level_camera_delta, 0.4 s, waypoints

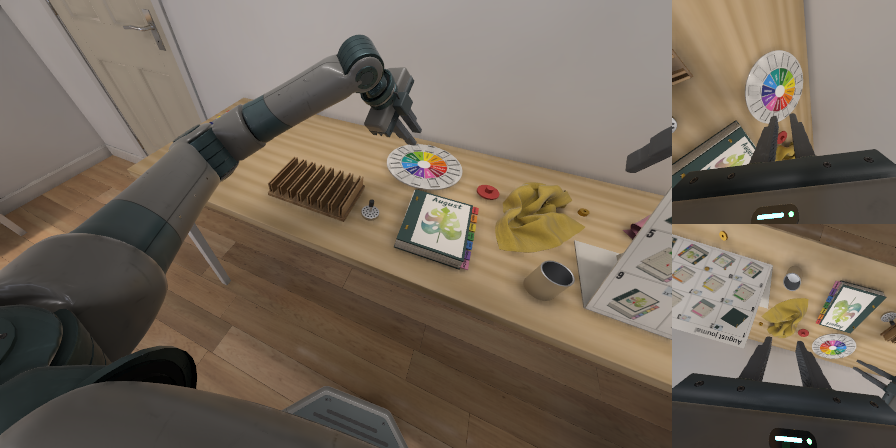R 408 192 264, 29 83 47, -92 12 36, 45. L 196 351 603, 59 73 34, 40 -64 66, 22. Base. Head 19 49. Camera 511, 0 76 65, 100 0 0

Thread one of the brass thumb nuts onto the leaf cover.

R500500499500500500500 L500499499500500500500 B581478450
